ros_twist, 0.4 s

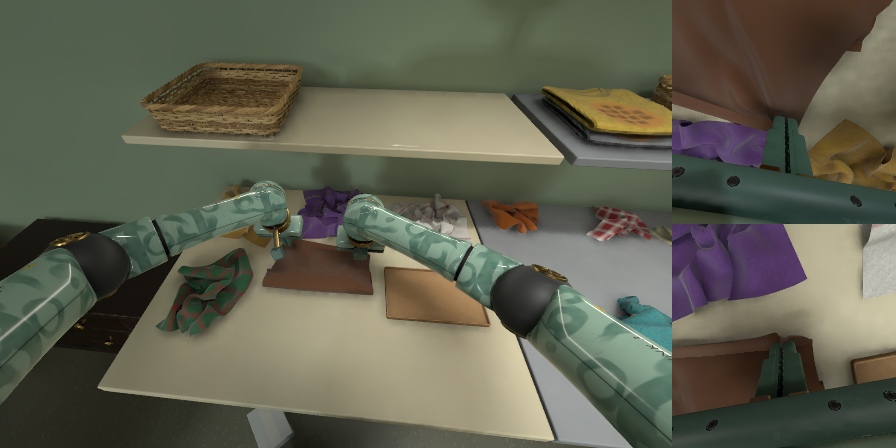R 575 -10 846, 31 0 -95, 1 -100 0, 2. L 595 188 850, 32 -1 -95, 0 100 -1, 2. Base. Head 6 46. Camera 136 8 1406, 69 7 -72, 10 -100 0

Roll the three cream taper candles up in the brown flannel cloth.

right_twist: {linear: {x: 0.009, y: 0.000, z: -0.010}, angular: {x: 0.00, y: 0.01, z: 0.00}}
right_gripper: {position: 0.004}
left_twist: {linear: {x: 0.011, y: 0.000, z: -0.012}, angular: {x: 0.00, y: 0.01, z: 0.00}}
left_gripper: {position: 0.000}
cmd_vel: {linear: {x: 0.000, y: 0.000}, angular: {z: 0.000}}
head: {pan: 0.00, tilt: 0.00}
